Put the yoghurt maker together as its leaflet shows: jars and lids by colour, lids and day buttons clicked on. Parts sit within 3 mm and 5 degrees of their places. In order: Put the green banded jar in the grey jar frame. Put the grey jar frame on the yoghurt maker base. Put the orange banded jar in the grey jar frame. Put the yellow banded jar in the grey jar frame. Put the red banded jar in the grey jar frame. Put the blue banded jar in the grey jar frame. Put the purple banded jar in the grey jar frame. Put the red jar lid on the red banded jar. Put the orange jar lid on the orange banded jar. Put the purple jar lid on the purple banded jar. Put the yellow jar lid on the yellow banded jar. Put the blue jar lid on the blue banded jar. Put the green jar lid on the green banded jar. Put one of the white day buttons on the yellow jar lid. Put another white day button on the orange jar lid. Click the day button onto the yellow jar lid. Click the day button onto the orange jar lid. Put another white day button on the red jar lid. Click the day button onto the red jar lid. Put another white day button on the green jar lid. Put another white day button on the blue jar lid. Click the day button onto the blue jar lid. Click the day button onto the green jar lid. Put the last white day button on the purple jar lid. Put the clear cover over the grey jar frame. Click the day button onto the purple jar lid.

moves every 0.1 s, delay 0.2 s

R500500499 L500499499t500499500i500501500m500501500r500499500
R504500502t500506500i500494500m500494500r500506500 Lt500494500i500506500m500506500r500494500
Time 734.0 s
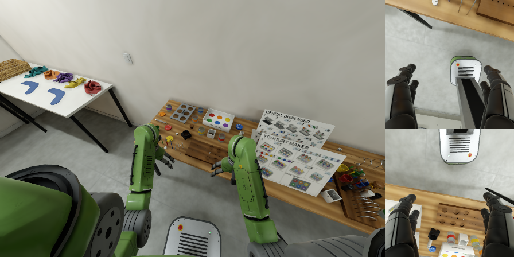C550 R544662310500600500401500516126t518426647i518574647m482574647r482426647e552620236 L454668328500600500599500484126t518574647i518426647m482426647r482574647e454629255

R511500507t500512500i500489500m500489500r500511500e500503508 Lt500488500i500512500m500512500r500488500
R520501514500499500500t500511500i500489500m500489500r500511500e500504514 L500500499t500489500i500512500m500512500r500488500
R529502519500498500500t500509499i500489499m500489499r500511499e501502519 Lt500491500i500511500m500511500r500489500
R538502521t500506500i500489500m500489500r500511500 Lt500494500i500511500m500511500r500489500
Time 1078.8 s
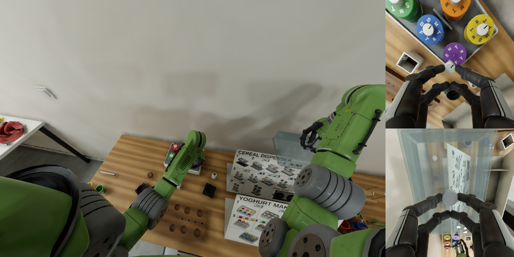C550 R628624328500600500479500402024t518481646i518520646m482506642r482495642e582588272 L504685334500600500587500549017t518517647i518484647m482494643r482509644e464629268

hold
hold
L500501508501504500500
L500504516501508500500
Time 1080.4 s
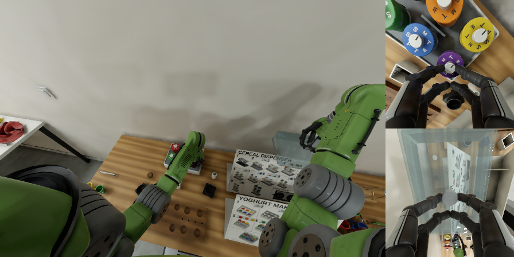C550 R628623328500600500479500402024t518481646i518520646m482506642r482495642e581587272 L504693339500600500590500543017t518517647i518484647m482494643r482509644e466631271

hold
Lt500496499i500505498
Lt499500500i500501500m500501500
Lt500501500i500499500m500499500r500501500
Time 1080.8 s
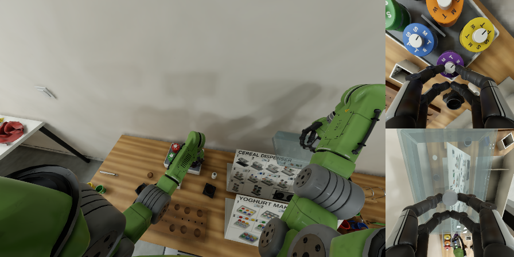C550 R628623328500600500479500402024t518481646i518520646m482506642r482495642e582588272 L504693339500600500590500543017t518517647i518484647m482494643r482509644e466631271

Lt500502500i500498500m500498500r500502500
Lt500502500i500498500m500497500r500503500
Lt500503500i500497500m500496500r500504500
L499496499t500503500i500497500
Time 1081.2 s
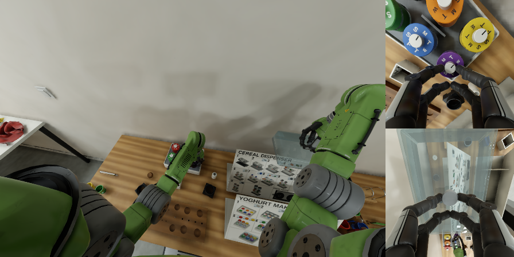C550 R628623328500600500479500402024t518481646i518520646m482506642r482495642e582587272 L504693339500600500590500543021t518519647i518482647m482493643r482510644e466631271

L499493499t500501500m500492502r500506502
L499490499m500491503r500507502
L498489499m500491503r500507502
L494492498
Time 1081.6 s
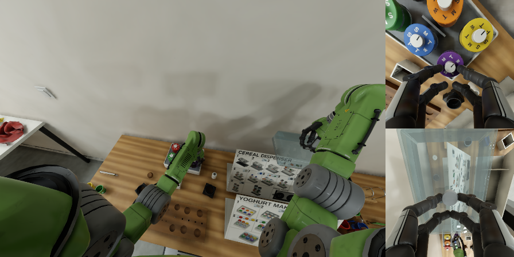C550 R628623328500600500479500402024t518481646i518520646m482506642r482495642e582587272 L504691339500600500590500543027t518521647i518479647m482487644r482515645e466630271

L490496495m500497501
L488499495
L489501495
L493502496m500499500
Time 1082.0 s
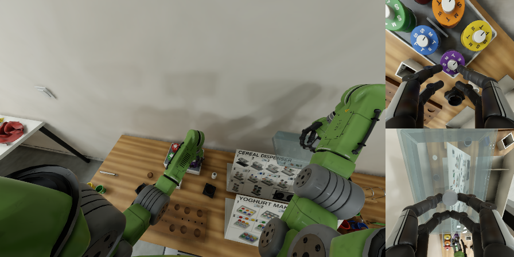C550 R628623328500600500479500402024t518481646i518520646m482506642r482495642e581587272 L502688338500600500590500543026t518521647i518479647m482480646r482520646e464630269

L497503498
L499504499
L499505500
L498505499
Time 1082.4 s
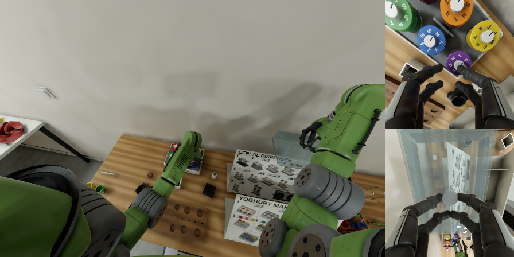C550 R628623328500600500479500402024t518481646i518520646m482506642r482495642e582588272 L500690337500600500590500543026t518521647i518479647m482479646r482520646e463630269

L498506498
L497506498
hold
L497506498t501502500
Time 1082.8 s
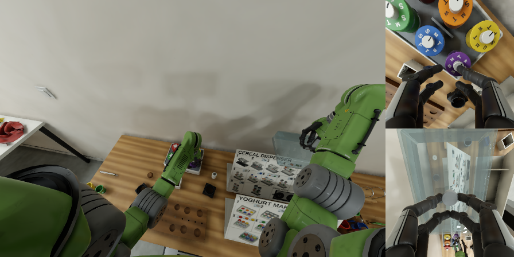C550 R628623328500600500479500402024t518481646i518520646m482506642r482495642e581588272 L500691338500600501590499543025t518520646i518479647m482479646r482520646e463631269

hold
hold
Lt501503502
R497498500 L497504498
